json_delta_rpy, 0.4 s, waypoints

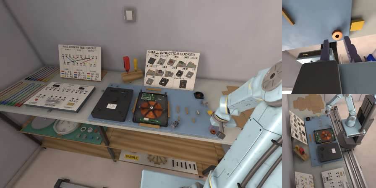R 404 -138 51, 0 0 -100, -2 -100 0, 35. Base. Camera 23 198 597, 74 12 -67, 16 -99 0

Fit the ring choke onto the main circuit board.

{"arm": {"position": {"x": -0.3, "y": -7.0, "z": -22.7}, "rotation": {"roll": 0.5, "pitch": 0.6, "yaw": 1.4}, "grip": 0.23}}
